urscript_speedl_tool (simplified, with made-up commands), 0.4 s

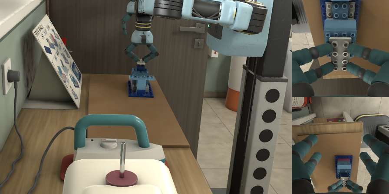R -28 310 1851, 0 100 0, 100 0 7, 76, tips 19 -46 131, 19 46 131, -19 46 131, -19 -45 131. L 4 395 1623, 0 100 0, -100 0 -6, 20, tips 19 18 108, 19 -18 109, -19 -18 109, -19 18 108. Base. Camera 506, 2 31 95, 100 -6 0

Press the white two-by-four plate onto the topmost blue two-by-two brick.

right: speedl(in_tool([0.000, 0.000, 0.000, 0.00, 0.00, 0.00]), a=5)
right: rq_move(81)
right: set_thumb([0.000, 0.000, 0.000])
right: set_index([0.000, 0.000, 0.000])
right: set_middle([0.000, 0.000, 0.000])
right: set_ring([0.000, 0.000, 0.000])
left: speedl(in_tool([0.001, 0.001, 0.020, 0.00, 0.00, 0.00]), a=5)
left: rq_move(243)
left: set_thumb([0.000, 0.000, 0.000])
left: set_index([0.000, 0.000, 0.000])
left: set_middle([0.000, 0.000, 0.000])
left: set_ring([0.000, 0.000, 0.000])
set_base([0.000, 0.000, 0.000])
